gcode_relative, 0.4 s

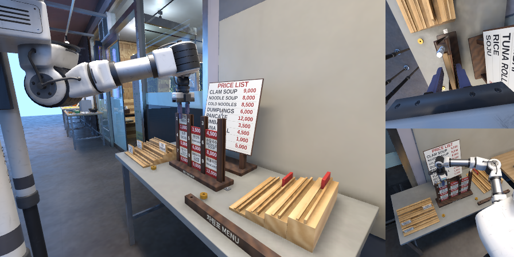R 760 150 282, 1 0 -100, 100 0 1, 31. Base. Camera 229 -631 391, 59 79 -18, 80 -60 -1

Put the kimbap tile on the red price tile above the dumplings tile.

G91 G1 X-1.6 Y9.5 Z63.9
